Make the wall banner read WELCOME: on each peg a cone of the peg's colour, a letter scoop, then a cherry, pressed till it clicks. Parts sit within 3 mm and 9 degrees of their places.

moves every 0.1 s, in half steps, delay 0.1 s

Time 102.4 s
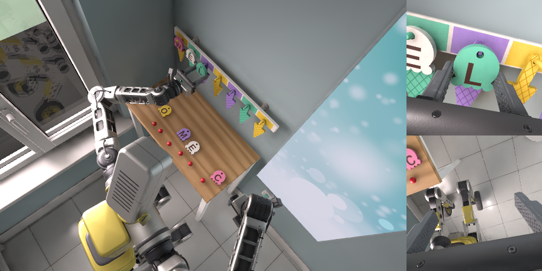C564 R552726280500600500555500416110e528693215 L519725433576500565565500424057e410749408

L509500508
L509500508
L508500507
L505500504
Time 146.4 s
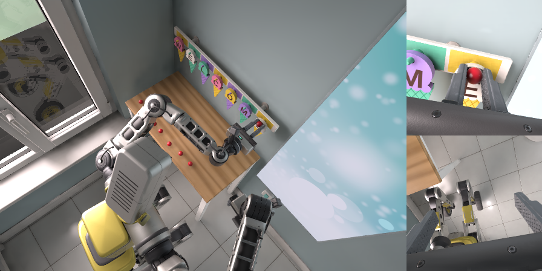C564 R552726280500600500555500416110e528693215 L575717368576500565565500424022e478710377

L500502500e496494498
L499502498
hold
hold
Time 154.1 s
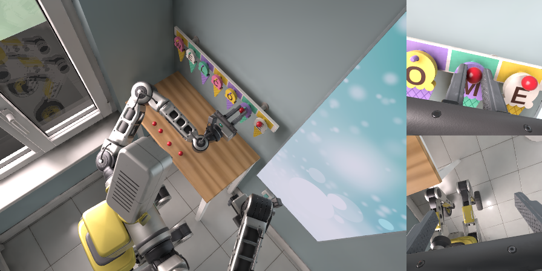C564 R552726280500600500555500416110e528693215 L559717382575486564565500424022e463715393

L508500507
L506502505
L502502503
hold
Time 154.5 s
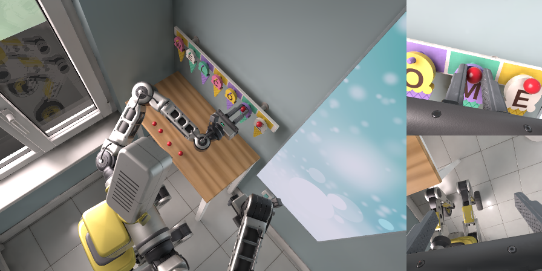C564 R552726280500600500555500416110e528693215 L560717383575486564565500424022e463715393

L501502502
hold
L505502504
L510502510
L514502512
L515502513
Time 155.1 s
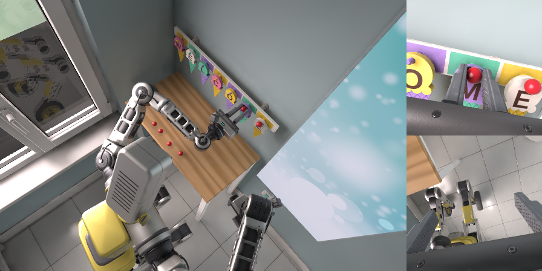C564 R552726280500600500555500416110e528693215 L561716384575486564565500424022e463716393

L509502508
L501502502e497494500
L500502500e496492498
L499502498
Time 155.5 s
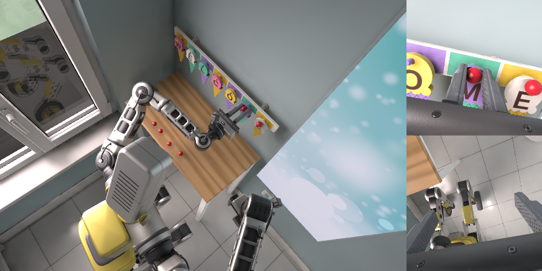C564 R552726280500600500555500416110e528693215 L561716384575486564565500424022e463715393

L500502500
hold
L500502500500500500511
hold
hold
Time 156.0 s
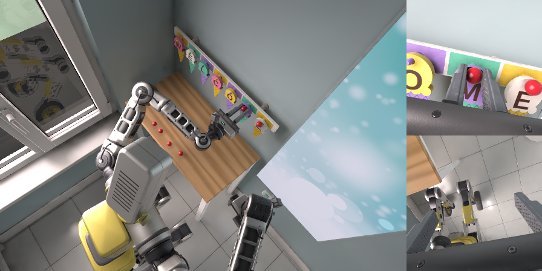C564 R552726280500600500555500416110e528693215 L561717384575486564565501424032e463715393

hold
L499498498
L485500487498500501500
L464506470497500502500
L440522458488500514500e480486503
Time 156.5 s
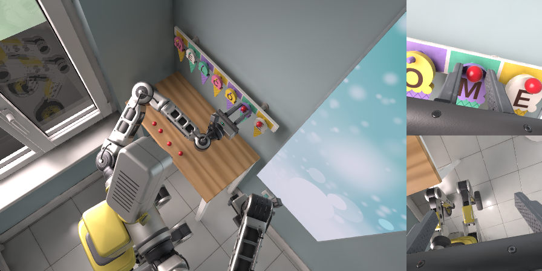C564 R552726280500600500555500416110e528693215 L560717383575487564565500424033e463715393

L423544453475500530500e471482505
L417558458467500539500e468488507
L421568467463500544500e470496510
L426574476462500545500e471504515
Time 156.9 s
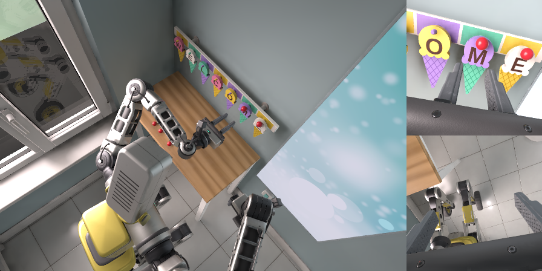C564 R552726280500600500555500416110e528693215 L545725373576510564565500424033e458712394

L427576481462500545500e472510516
L429576484460500546500
L431574486460498546500
L433576486460498546500
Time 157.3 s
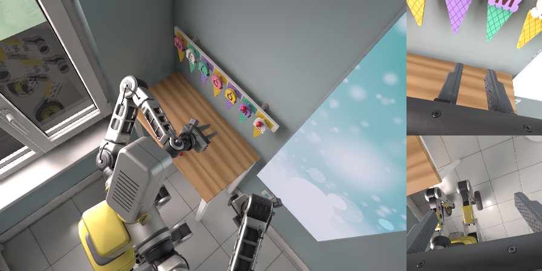C564 R552726280500600500555500416110e528693215 L529741369566551555564500423033e451714398

L433576486461500548500
L435578487461500548500
L436578489462500545500e476534521
L437582488462500545500
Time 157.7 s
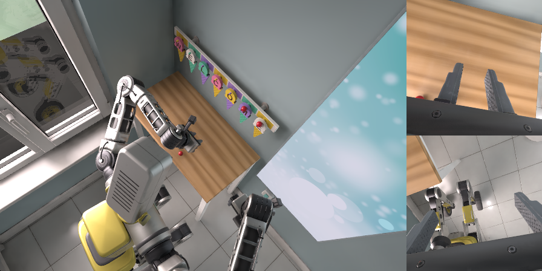C564 R552726280500600500555500416110e528693215 L514757366542583536565500424033e447721403

L440586488462500545500
L450588491465500540500
L461584492472500532500
L475566494481500525500
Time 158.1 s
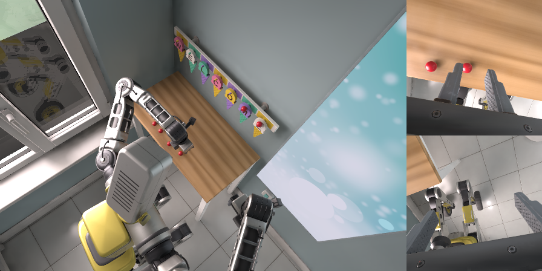C564 R552726280500600500555500416110e528693215 L502775364513599511564500424033e443731407

L488546497488500517500
L496524498
L500508500
hold
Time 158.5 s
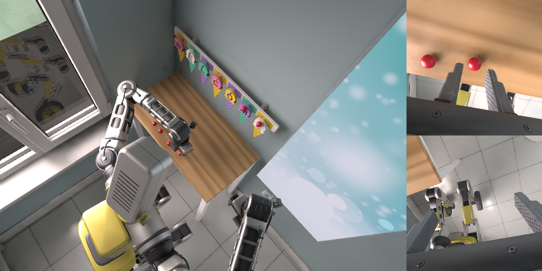C564 R552726280500600500555500416110e528693215 L498786363500600500564500423033e443737409

hold
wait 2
L500512500
L500526500
L500534500
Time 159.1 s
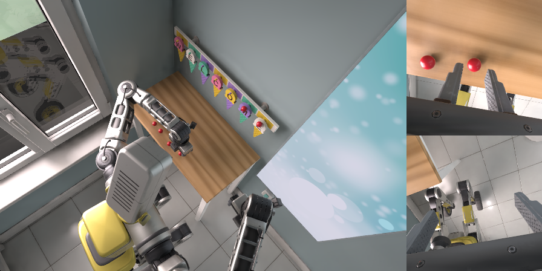C564 R552726280500600500555500416110e528693215 L499787363500600500564500423033e443737409

L500532500
L500526500e498504501
L500516500
L500506500
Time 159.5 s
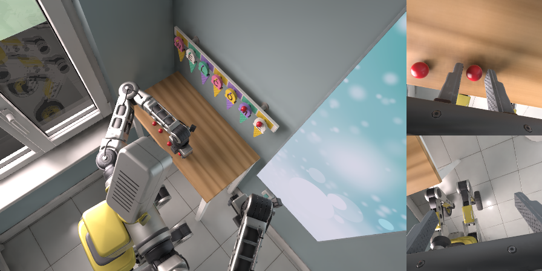C564 R552726280500600500555500416110e528693215 L499793363500600500564500423033e443740409

hold
hold
L500500500498500501467
hold
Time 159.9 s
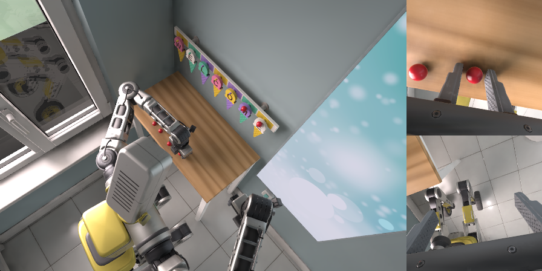C564 R552726280500600500555500416110e528693215 L499794363500600500564500423032e443740409

hold
hold
L500496500502500499500
L503476500502500496500
L505448504507500492500
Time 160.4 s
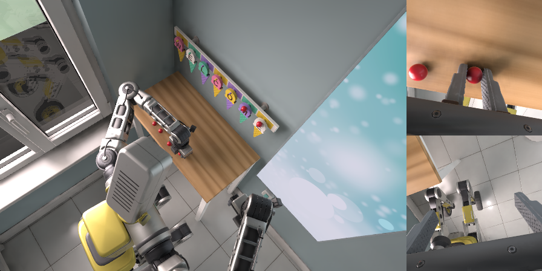C564 R552726280500600500555500416110e528693215 L498794363500600500564500424021e443740409

L515422513518498481500
L530408522527500469500
L540406529532500463500
L545412536535500460500
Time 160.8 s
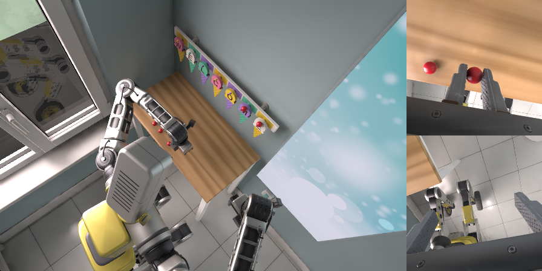C564 R552726280500600500555500416110e528693215 L502779365514598512565500424021e442733408

L549418538535500457500e491464489
L551422539535500457500e491470492
L552426538535500457500e494478492
L552428538535500457500
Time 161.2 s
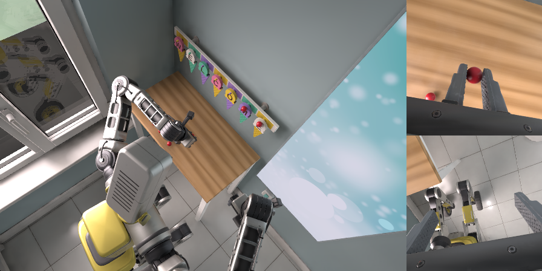C564 R552726280500600500555500416110e528693215 L512761373542584536565500424021e440725406

L552426538537500459500
L551424539537500459500
L551424539535500457500
L552422541535500457500
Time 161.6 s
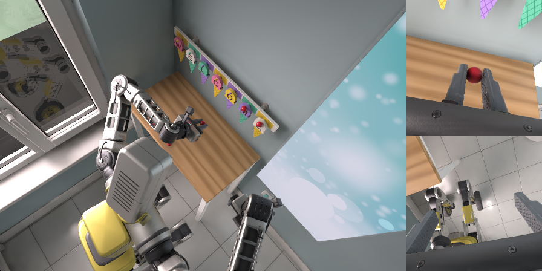C564 R552726280500600500555500416110e528693215 L524745382563555554565500424021e440723405

L553418542535500457500e504498499
L555418541535500460500e507498499
L551422539530500464500e510502500
L547434537524500472500e510504500
